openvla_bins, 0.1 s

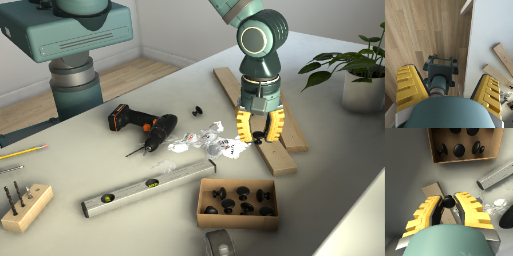R 127 11 748, 5 86 51, -100 3 5, 21. L 3 -606 1354, 5 86 51, 59 38 -71, 87. Camera 1184, -5 -86 -51

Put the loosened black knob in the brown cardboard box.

120 132 121 130 164 149 50 128 128 128 128 128 128 254
